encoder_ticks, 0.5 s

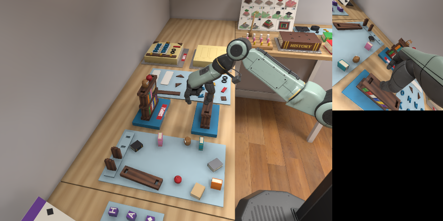R joints 33 4 110 17 -80 -33, 533 -212 133, 0 -7 -100, 100 0 0, 31, tips 20 21 149, 19 91 150, 8 52 89, -13 48 79. Torso joints 799. Camera 582 487 690, 9 -75 -66, -100 -9 -3
2424,2092,3298,2237,1138,1678,31,20,21,149,19,91,150,8,52,89,-13,48,79,799

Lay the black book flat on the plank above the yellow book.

2258,2203,3141,2237,1220,1482,31,19,21,149,19,91,150,8,52,89,-13,49,79,799
